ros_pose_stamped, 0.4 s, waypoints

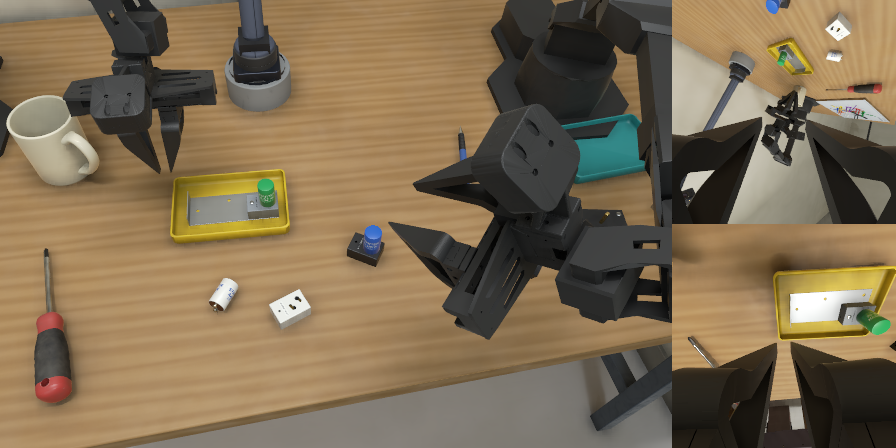R 239 -114 102, 26 1 -97, -1 100 1, 12. L 428 127 231, -66 -62 -43, 74 -62 -25, 40. Camera 687 23 580, -58 9 -81, 12 99 2
right_pose: {position: {x: 0.2386, y: -0.1138, z: 0.1022}, orientation: {x: -0.005, y: 0.991, z: 0.007, w: 0.132}}
right_gripper: {position: 0.0122}
left_pose: {position: {x: 0.4278, y: 0.1266, z: 0.2309}, orientation: {x: 0.734, y: 0.418, z: -0.521, w: 0.124}}
left_gripper: {position: 0.0395}

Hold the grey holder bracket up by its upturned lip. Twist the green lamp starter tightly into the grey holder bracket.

right_pose: {position: {x: 0.2336, y: -0.1244, z: 0.1193}, orientation: {x: -0.004, y: 0.991, z: 0.010, w: 0.132}}
left_pose: {position: {x: 0.4277, y: 0.1267, z: 0.2308}, orientation: {x: 0.734, y: 0.418, z: -0.521, w: 0.123}}
left_gripper: {position: 0.0390}
